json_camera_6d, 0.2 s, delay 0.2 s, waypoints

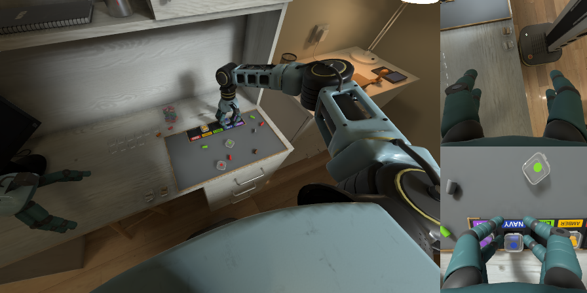R 40 -113 694, 6 66 75, -92 32 -21, 29, tips 19 -23 131, 19 22 131, -19 23 131, -19 -23 131. L -382 138 383, 41 41 81, 21 82 -52, 112, tips 19 66 131, 19 -66 131, -19 -66 131, -19 66 131. Base. Head -22 57. Camera 561, 0 -54 -84
{"right": {"position": [0.040, -0.113, 0.694], "rotation": [0.377, 0.683, -0.626, -0.925, 0.319, -0.209], "gripper": 0.029, "thumb": [0.019, -0.023, 0.131], "index": [0.019, 0.022, 0.131], "middle": [-0.019, 0.023, 0.131], "ring": [-0.019, -0.023, 0.131]}, "left": {"position": [-0.382, 0.138, 0.383], "rotation": [0.886, -0.388, -0.253, 0.211, 0.825, -0.525], "gripper": 0.112, "thumb": [0.019, 0.066, 0.131], "index": [0.019, -0.066, 0.131], "middle": [-0.019, -0.066, 0.131], "ring": [-0.019, 0.066, 0.131]}, "base": [0.000, 0.000, 0.000], "head": [-0.383, 0.996]}

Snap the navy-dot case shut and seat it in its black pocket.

{"right": {"position": [0.040, -0.110, 0.699], "rotation": [0.377, 0.682, -0.627, -0.924, 0.324, -0.203], "gripper": 0.029, "thumb": [0.019, -0.023, 0.131], "index": [0.019, 0.023, 0.131], "middle": [-0.019, 0.012, 0.129], "ring": [-0.019, -0.011, 0.128]}, "left": {"position": [-0.382, 0.138, 0.383], "rotation": [0.886, -0.388, -0.253, 0.211, 0.825, -0.524], "gripper": 0.112, "thumb": [0.019, 0.066, 0.131], "index": [0.019, -0.066, 0.131], "middle": [-0.019, -0.066, 0.131], "ring": [-0.019, 0.066, 0.131]}, "base": [0.001, 0.000, 0.000], "head": [-0.382, 0.996]}
